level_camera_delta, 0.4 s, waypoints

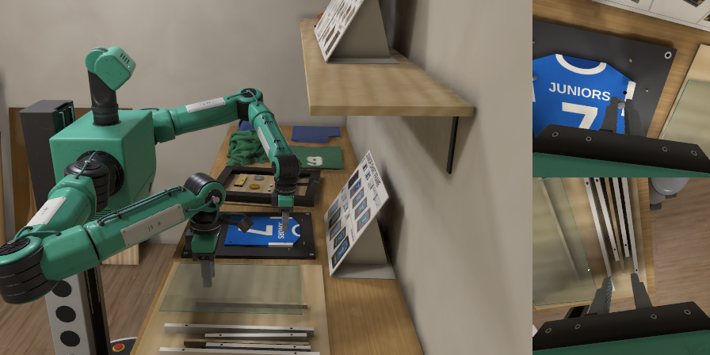R -135 631 1006, 0 100 1, -5 1 -100, 30. L 58 755 1507, 0 100 1, -3 1 -100, 11. Base. Camera 831, 0 36 93, 100 1 0

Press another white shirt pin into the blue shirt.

R500500501500500500500 L500516492500500500490 B500500500
